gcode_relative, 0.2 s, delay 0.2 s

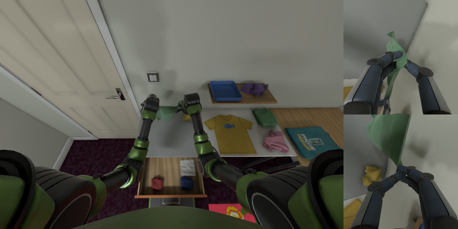R 661 -72 1077, 71 27 -64, 57 30 76, 0, tips 0 -1 143, 12 3 146, -12 4 146. L 659 118 1071, 35 -5 -94, 91 24 33, 0, tips 0 2 145, 12 -5 147, -12 -5 147. Base. Head 0 55. Camera 107 0 1757, 57 0 -82, 0 -100 0

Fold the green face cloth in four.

T1 G91 G1 X0.1 Y-1.1 Z-0.7 A5.8 B2.9 C-1.7 S0.0
T2 G91 G1 X0.1 Y-0.3 Z-0.2 A2.7 B0.0 C0.4 S0.0
